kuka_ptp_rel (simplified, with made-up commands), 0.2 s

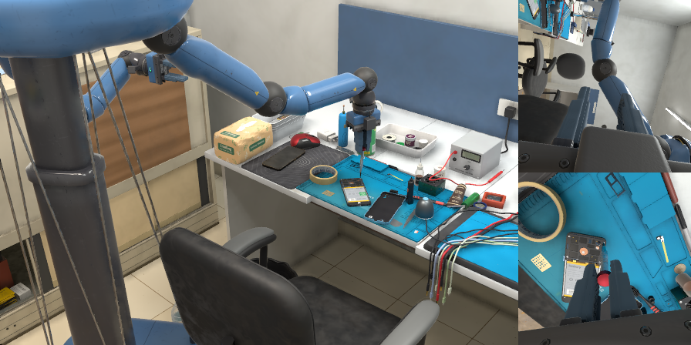R joints 52 43 52 0 -94 93, 446 -681 875, 0 0 -100, 58 -82 1, 16. L joints -14 22 87 92 -96 19, 472 -111 1097, -35 -94 -1, -1 0 100, 35. Torso joints 686. Base. Camera -1325 -737 1774, 85 19 -49, 19 -98 -4

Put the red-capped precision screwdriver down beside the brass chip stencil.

R: PTP_REL {A1 -0.10, A2 -0.65, A3 1.40, A4 -0.16, A5 -0.59, A6 21.63}
R: GRIP(0.5)
L: PTP_REL {A1 0.06, A2 -0.06, A3 0.12, A4 0.05, A5 -0.04, A6 0.05}
